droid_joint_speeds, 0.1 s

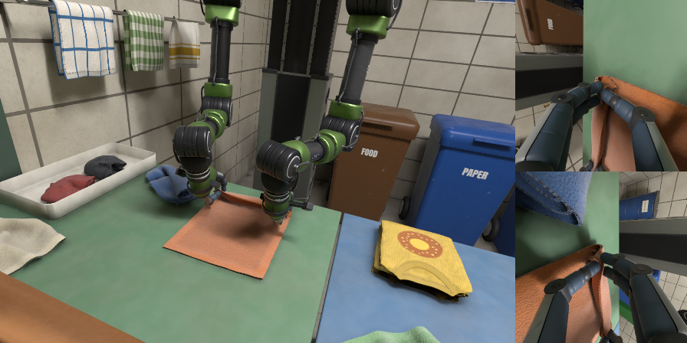R joints -19 3 95 4 -109 -160, 328 -89 841, -78 0 -62, -62 0 78, 0, tips 0 -10 145, 12 7 148, -12 7 148. L joints -15 1 97 3 -109 -164, 326 118 839, -78 0 -62, 62 0 -78, 0, tips 0 7 146, 12 -5 147, -12 -7 147. Torso joints 656. Base. Camera 1011 264 1273, -86 -29 -43, -36 93 8

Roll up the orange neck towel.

[-0.07, -0.14, 0.24, -0.13, 0.24, 0.04, 1.00, 0.000, 0.000, 0.000, 0.000, 0.000, 0.000, 0.000, 0.000, 0.000, -0.06, -0.14, 0.24, -0.13, 0.25, 0.03, 1.00, 0.000, 0.000, 0.000, 0.000, 0.000, 0.000, 0.000, 0.000, 0.000, 0.000, 0.000, 0.000, 0.00]
